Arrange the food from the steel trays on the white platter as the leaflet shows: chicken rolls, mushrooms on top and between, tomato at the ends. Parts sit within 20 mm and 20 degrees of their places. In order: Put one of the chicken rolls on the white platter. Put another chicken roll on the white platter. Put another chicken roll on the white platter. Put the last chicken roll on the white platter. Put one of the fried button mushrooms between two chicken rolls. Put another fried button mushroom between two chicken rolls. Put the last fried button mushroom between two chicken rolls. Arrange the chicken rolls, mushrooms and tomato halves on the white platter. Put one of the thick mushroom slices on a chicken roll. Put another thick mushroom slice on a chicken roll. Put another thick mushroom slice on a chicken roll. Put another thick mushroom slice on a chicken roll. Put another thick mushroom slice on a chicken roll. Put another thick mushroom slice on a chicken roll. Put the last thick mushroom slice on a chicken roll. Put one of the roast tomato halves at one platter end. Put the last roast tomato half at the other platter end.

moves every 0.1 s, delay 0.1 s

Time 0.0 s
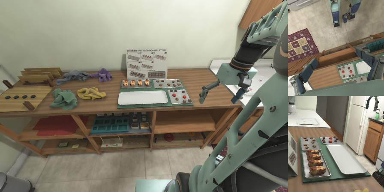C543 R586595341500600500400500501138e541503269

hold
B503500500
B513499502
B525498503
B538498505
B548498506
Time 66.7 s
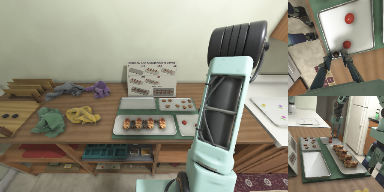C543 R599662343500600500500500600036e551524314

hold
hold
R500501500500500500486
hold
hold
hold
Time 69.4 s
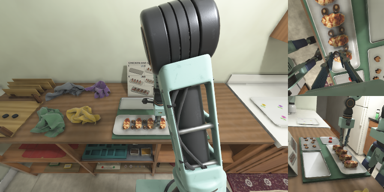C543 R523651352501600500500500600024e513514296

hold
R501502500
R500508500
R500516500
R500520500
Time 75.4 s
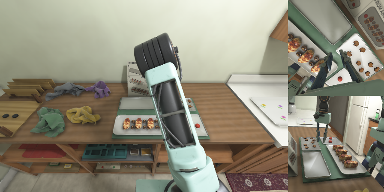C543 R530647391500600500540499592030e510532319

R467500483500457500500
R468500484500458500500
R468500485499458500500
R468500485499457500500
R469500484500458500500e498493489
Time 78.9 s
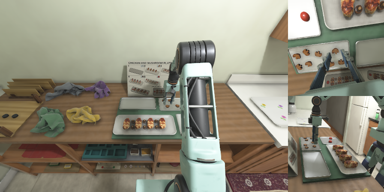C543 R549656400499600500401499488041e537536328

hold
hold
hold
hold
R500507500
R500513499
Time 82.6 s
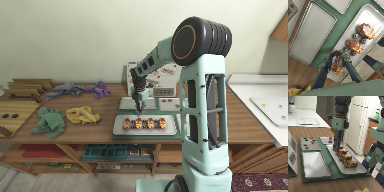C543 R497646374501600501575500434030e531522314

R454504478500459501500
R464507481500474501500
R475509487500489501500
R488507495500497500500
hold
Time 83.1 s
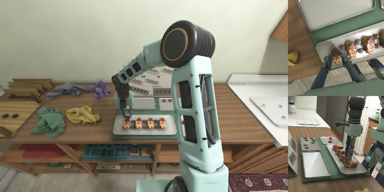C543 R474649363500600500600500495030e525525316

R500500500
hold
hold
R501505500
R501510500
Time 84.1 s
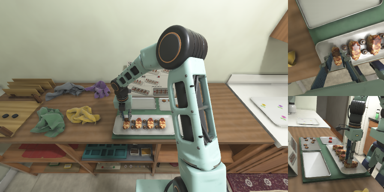C543 R473654362500600500600500496030e524527318

hold
hold
hold
hold
R500493500
R502486501500500500504
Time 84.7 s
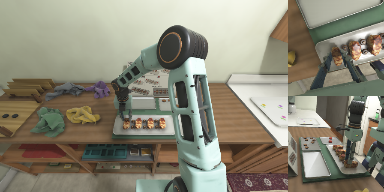C543 R473654362500600500600500496036e524527318

R513481506500502500500
R527480513500503500500e514489490
R543486519499505500500
R554493524499508500500
R560499527500510500500
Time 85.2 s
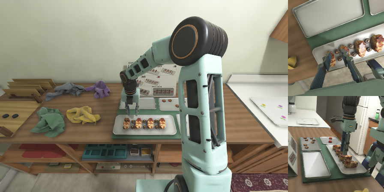C543 R487645369500600500599500490040e531523315

R560500528500510500500
R559500527500511499500
R559501526500512499500
R559501527500512499500
R559500527500512500500
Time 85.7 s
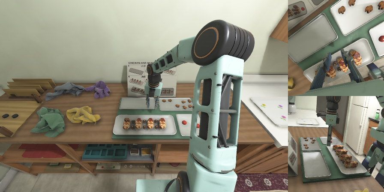C543 R520645383500600500595500469040e545524316

R559500526500512500500
R559500527501512499500
R559500527501512499500
R559500527500511500500
R559501526500510500500
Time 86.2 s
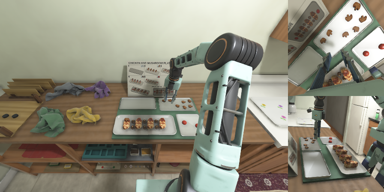C543 R552645398499600500586500449040e557532321

R558502526501510499500
R556509526501509499500
R552518524501508499500
R536526516
R518528508501502499500
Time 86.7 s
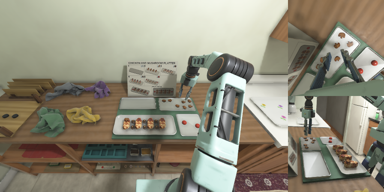C543 R579649410499600499577500437040e568548329

R505520503
R500509502
R499502500
hold
R500500500
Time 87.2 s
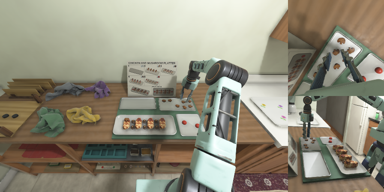C543 R584658412500600500576500435040e570554332

hold
R500501500
R499507499
R499512499
R499513499
R499510499
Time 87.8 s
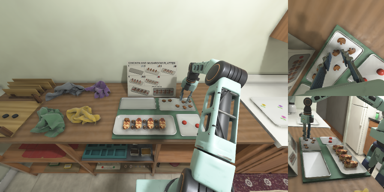C543 R583661412500600500576500435040e570555332

R500506499
R500502500
R500501500
R500500500500500500489
hold
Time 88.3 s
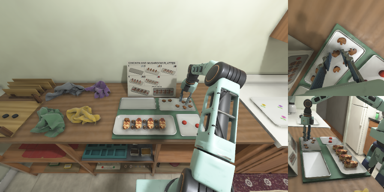C543 R583663411500600500576500435040e571556332

hold
R500500500
hold
hold
hold
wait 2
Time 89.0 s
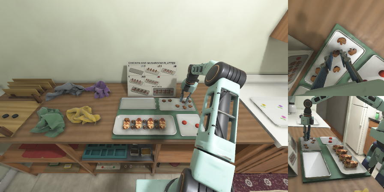C543 R583663411500600500576500435029e571556332

R500493500
R499484500500501500500
R494471497500506500500
R486465492500513500500
R469468484500523500500
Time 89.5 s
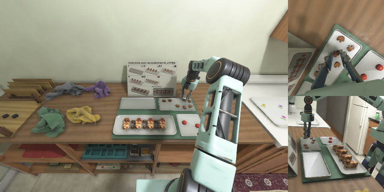C543 R581654410500600500572500430029e569552331

R454478475499532501500
R445489471499538501500
R445496470499541500500
R445500471499542500500
R448500472499542500500
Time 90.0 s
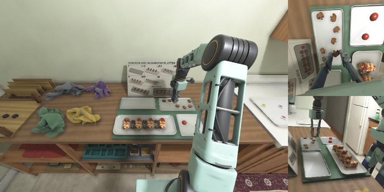C543 R556646397500600501515501401029e555532322

R450500473499543501500e462482487
R451500474499543501500
R451500474499543501500
R452500474499543500500
R451500473499543500500
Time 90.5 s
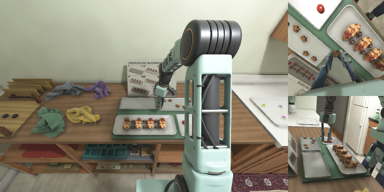C543 R529646382500600500439500421029e535522314

R450500473499543500500
R448500472499543501500
R447499472500542501500
R445500470499541500500
R444500470499539500500
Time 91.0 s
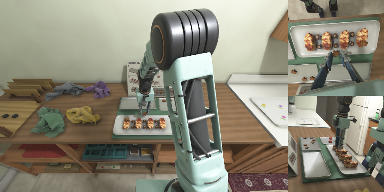C543 R501646367500600500401500488029e518518305

R445502471499533500500
R448504472500526500500
R461508479500515501500
R477509488500505501500
R491507495
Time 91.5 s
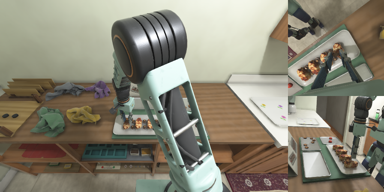C543 R475649354500600500406500534029e504518296

hold
R500500500
hold
R500501500
R500506500
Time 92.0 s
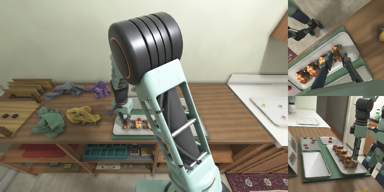C543 R474650353500600500406500534029e502518296

R500510500
R500510500500501500500
R500507500
R500504500
R500502500500500500507
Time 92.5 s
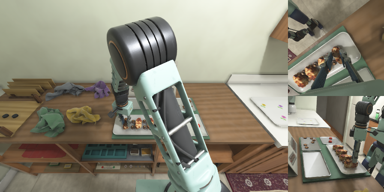C543 R474654353500600500406500535029e501520298

R500501500
hold
hold
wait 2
R500493500
R502486501
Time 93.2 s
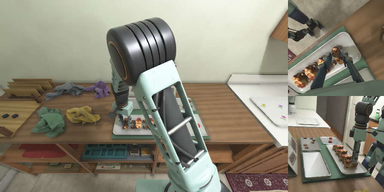C543 R474654353500600500406500535036e501520299

R511481510500499500500
R522480520500497500500
R535486532500496500500
R544494539500495500500
R548499543500494500500
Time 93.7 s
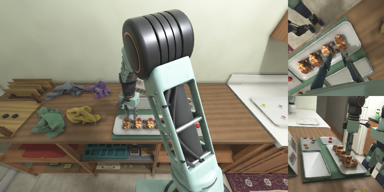C543 R485645363499600500405499530036e507518299

R549500543500493499500
R549500543500493499500
R549500543500492500500
R549501544501492500500
R548501543501493500500
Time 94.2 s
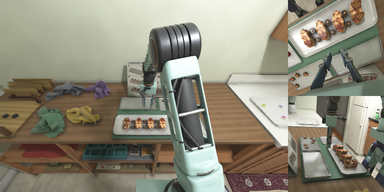C543 R509645384500600499402500518036e517524313

R547500542501493500500
R548501542501493499500
R548509542501494499500
R543518539501495500500
R530525527
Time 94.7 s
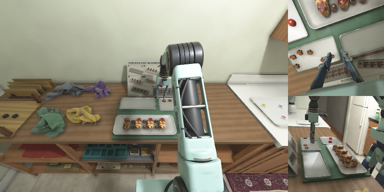C543 R538648409500600499400500504036e530538329

R514527513501499500500
R503519504
R500509501
R500503500
hold
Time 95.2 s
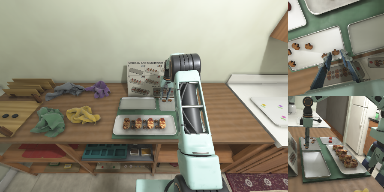C543 R544657414500600500400500503036e535549336

R499500500
hold
hold
hold
R500506500
R500512500
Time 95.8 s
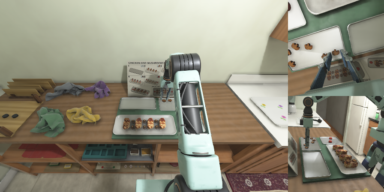C543 R543657414500600500400500503036e535548336

R499514500
R499510500
R499506500
hold
R500501500
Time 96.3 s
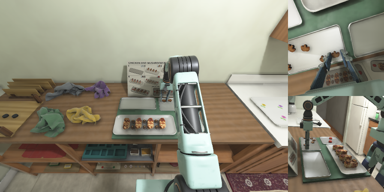C543 R543663414500600500400500503036e535551338

R501500500500500500494
hold
R500500500
hold
hold
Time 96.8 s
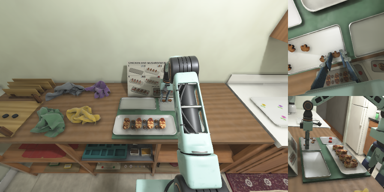C543 R543663414500600500400500503030e535551338

hold
hold
R500493500
R499484500
R496472496
R490466489500499500500
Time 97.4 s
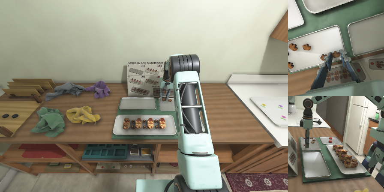C543 R543658414500600500400500503030e535549337

R478468476e484466477
R466478464500499500500
R458488457499498499500
R457496455499498499500
R457500455499498500500
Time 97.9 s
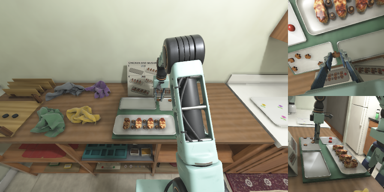C543 R530646400500600501400500501030e527532324

R457500455
R457500455499498500500
R456500455
R459502457499499500500
R463504460499499501500
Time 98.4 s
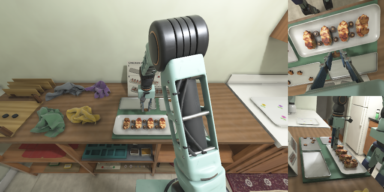C543 R504646374500600501400500497030e517520308

R473507471499499501500
R483509483
R493507493
hold
R500500500
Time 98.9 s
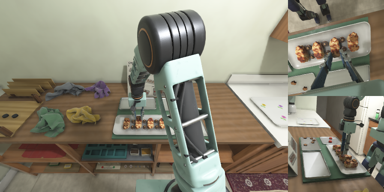C543 R493650362500600500400500496030e512518302

hold
R500501500
R500506500
R500510500
R500510500
R500507500
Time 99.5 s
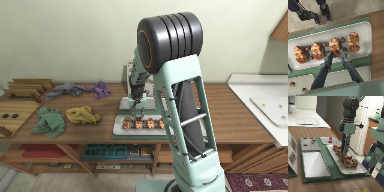C543 R493652362500600500400500496030e512519304

R500504500
R500503500500500500506
hold
hold
hold
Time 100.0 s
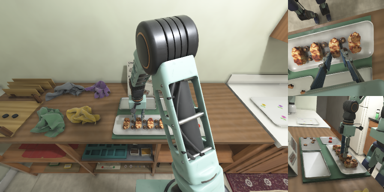C543 R493654362500600500400500496036e511520305

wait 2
R500493500
R502486502500500500504
R512480510500499500500
R524480521500498500500
R538486532500496500500
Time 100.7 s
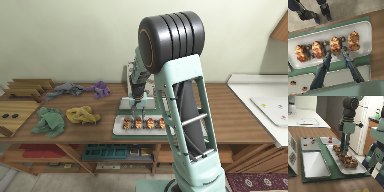C543 R495649364500600500400500496040e514518304

R547494540500495500500
R551499543500494500500
R551500544500494500500
R551500543500493499500
R551500543501493499500
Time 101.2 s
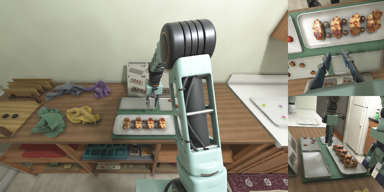C543 R520645385499600499401499486040e524523314

R551501543501494500500
R550502542501494500500
R549509542501494500500
R545516539501495499500
R532525527501497499500
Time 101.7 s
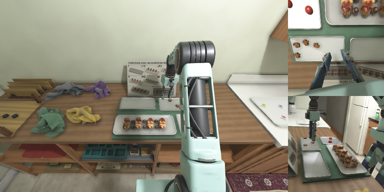C543 R547647408499600499403499474040e538539330

R515528513
R504520505
R500509502
hold
hold
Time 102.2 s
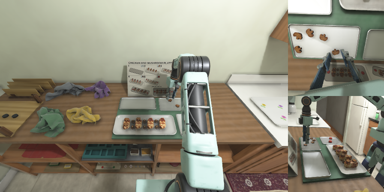C543 R556657415500600500404500471040e543551337

hold
hold
R500507499
R500513499
R500514500
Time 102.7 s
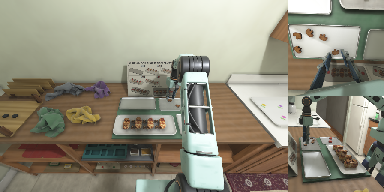C543 R556658415500600500404500471040e543551337

R500509501
R500505500
R500503499
hold
hold
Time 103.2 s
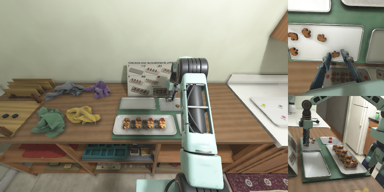C543 R556663415500600500404500471040e543553338

R500500500500500500489
hold
hold
hold
hold
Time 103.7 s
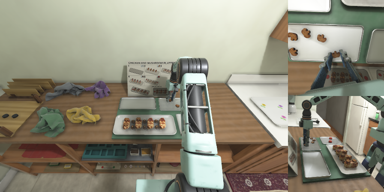C543 R556663415500600500404500471030e543553338

hold
R500493500
R499484500
R496471496
R489464489500502500500
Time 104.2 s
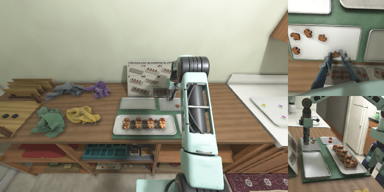C543 R556659415500600500404500471030e543551337

R476468476500504500500
R463478464500504500500
R456489457499505500500
R455496455499506500500e473469472
R455500455499507500500
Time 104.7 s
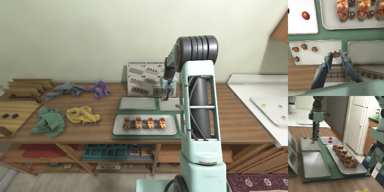C543 R541646401500600501403500478030e535532325

R454500454499507501500
R455500455499506501500
R455500455499506500500
R455500455499506500500
R455500455499506500500
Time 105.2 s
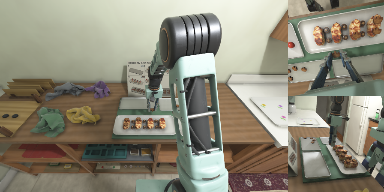C543 R514646374500600501400500491030e522519309

R456502456499505500500
R460504460499504501500
R471507471
R483509483
R492507492499500500500
